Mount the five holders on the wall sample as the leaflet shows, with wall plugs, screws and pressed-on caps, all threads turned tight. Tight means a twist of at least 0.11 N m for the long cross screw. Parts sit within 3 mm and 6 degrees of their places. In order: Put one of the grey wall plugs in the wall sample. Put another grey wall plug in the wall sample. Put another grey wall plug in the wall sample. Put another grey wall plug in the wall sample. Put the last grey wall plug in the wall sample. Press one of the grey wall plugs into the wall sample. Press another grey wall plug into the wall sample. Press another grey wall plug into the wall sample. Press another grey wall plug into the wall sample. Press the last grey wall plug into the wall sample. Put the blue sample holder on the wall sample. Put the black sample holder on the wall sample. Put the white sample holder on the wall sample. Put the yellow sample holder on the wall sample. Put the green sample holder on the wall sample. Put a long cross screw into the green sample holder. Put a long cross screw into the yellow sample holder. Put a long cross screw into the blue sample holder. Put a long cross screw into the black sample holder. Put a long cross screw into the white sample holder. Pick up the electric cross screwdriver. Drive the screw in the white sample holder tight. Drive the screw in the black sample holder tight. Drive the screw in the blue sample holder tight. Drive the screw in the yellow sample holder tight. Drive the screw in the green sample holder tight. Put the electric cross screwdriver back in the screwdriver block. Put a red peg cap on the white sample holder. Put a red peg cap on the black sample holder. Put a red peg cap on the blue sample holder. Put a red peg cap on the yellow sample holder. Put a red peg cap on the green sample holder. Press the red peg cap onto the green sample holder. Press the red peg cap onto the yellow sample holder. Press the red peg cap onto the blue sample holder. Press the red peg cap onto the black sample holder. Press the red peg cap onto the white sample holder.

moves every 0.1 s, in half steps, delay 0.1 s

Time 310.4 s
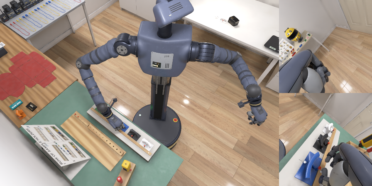C557 R452834395503600501577498436006t518532606i518563608m507543574r491540566l478539559e400740464 L656773368500600500448500585000t521456580i518453624m506456574r490460566l478462560e646743468

Rm500500501
R494502502i500499499
R458504505500500498500t500503499i500496498m499500500r500500499
R416508510502502494500t500501500i500499500r499500500
R386510515504510490500t500504499i500496499m500500499r500500499l501500499
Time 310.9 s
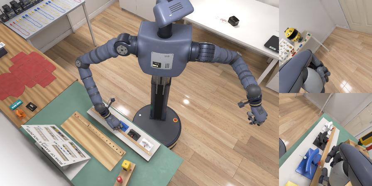C557 R443835396505600502577497436004t518533606i518561607m506543574r490540566l478539559e399738466 L656773368500600500448500585000t521456580i518453624m506456574r490460566l478462560e646743468

R371512519508520486500t501507497i501493497m500500497r500500497l501500497
R367514523510534488500t500499500i500500501m500500501r500500501l500500501
R369514527510546490500t500497501l500500501
R371512531508554496500i499504502r500500502e496488520
R373512533508560504500
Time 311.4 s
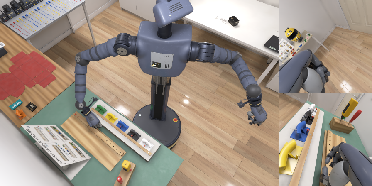C557 R407838402516599506549497413003t518533606i518560608m506543574r490540566l479539559e399736473 L656773368500600500448500585000t521456580i518453624m506456574r490460566l478462560e646743468

R375514537506564512500
R379518543502564518500
R387524557500560520500e521514549
R398528567498554520500e533530553
R414528568498542514500e535538541
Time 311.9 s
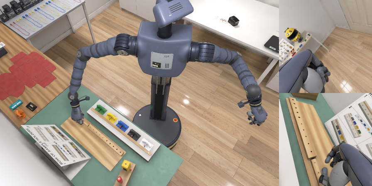C557 R374844416504600501494501400004t518533606i518561608m506543575r490540566l479539559e402738483 L655773368500600500448500585000t521456580i518453624m506456574r490460566l478462560e646743468

R435524558498528508500
R465516535500516506500
R486508514
hold
hold
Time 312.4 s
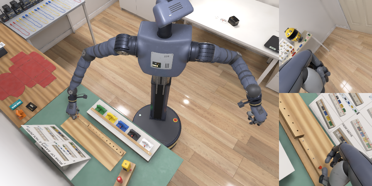C557 R364847424500600500480500402004t518533606i518561608m506543575r490540566l479539559e407743487 L655773368500600500448500585000t521456580i518453624m506456574r490460566l478462560e646743468

R502500500500500500500
hold
R500502500
R500516500
R500530500
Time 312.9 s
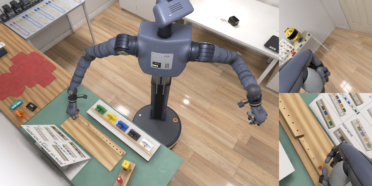C557 R365850425500600500480500402004t518533606i518561608m506543575r490540566l479539559e407744486 L656773368500600500448500585000t521456580i518453624m506456574r490460566l478462560e646743468

R500530500
R500524500
R502516500
R502510500
R500504500
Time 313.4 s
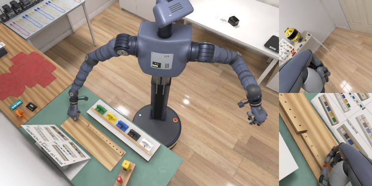C557 R365855425500600500480500402004t518533606i518561608m506543575r490540566l479539559e411750482 L656773368500600500448500585000t521456580i518453624m506456574r490460566l478462560e646743468

hold
hold
Rt500504500i501496500
Ri501495500
Rt500504500
hold
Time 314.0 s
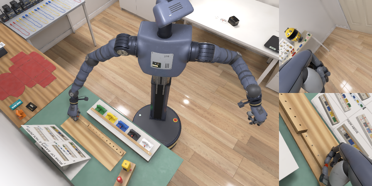C557 R365855424500600500480500402000t518536606i519557608m506543575r490540566l479539559e411750482 L656773368500600500448500585000t521456580i518453624m506456574r490460566l478462560e646743468

Rt500499499i500498498m500500499r500500499
Rt500500499m500500497r500500497l500500498
Ri500497499
R500496500i500498500m500500497r500500497l501500497
R500492500t500502499m500500497r500501498l501501498
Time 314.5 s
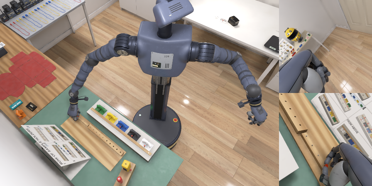C557 R365855424500600500480500402000t518535606i519556608m506543572r490540563l479539557e411750482 L656773368500600500448500585000t521456580i518453624m506456574r490460566l478462560e646743468

R498486500t500503499r500501498
R498482500i500498499m500501498l500501499
R500476500
R502470500
R502480502
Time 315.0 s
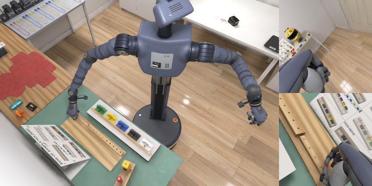C557 R365848425500600500480500402000t518535606i519556608m506544569r491541561l479540555e408745486 L656773368500600500448500585000t521456580i518453624m506456574r490460566l478462560e646743468

hold
R500500500
hold
R500502498
R504508496
R506516496498500502500
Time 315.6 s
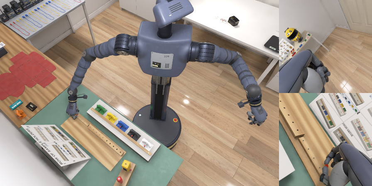C557 R365848424500600500480500402000t518535606i519556608m506544569r491541561l479540555e408744486 L656773368500600500448500585000t521456580i518453624m506456574r490460566l478462560e646743468

R506520496
R506520494498500502500
R506518494498500502500
R504516494
R504510498500500502500
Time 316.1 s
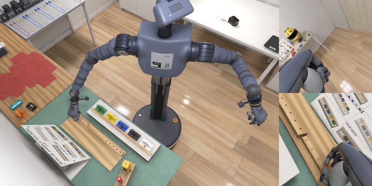C557 R366853423498600498480497402000t518536606i519556608m506544569r491541561l479540555e411750484 L656773368500600500448500585000t521456580i518453624m506456574r490460566l478462560e646743468

R500506500
hold
R500502500
hold
hold
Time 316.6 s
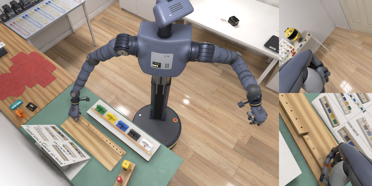C557 R366855423497600498480497402000t518536606i519556608m506544569r491541561l479540555e412751484 L656773368500600500448500585000t521456580i518453624m506456574r490460566l478462560e646743468

R500500500
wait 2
Rt500501500i500499500
Rt500499500i500501500
Rt500498500i500502500
Rt500497500i500503500
hold
Rt500499500i499503500m500500501r500500501l500500501
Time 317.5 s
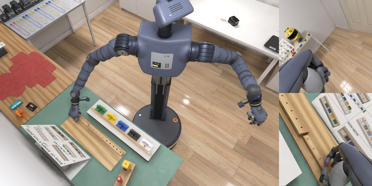C557 R366855423497600498480497402003t517533606i519559608m506544569r491541561l479540555e412751484 L656773368500600500448500585000t521456580i518453624m506456574r490460566l478462560e646743468

Rm500499503r500500502l500500502
Rm500499504l500499503
R500490500r499500502
R500480500m500500502r499500502l500499502
R500472500m500500502
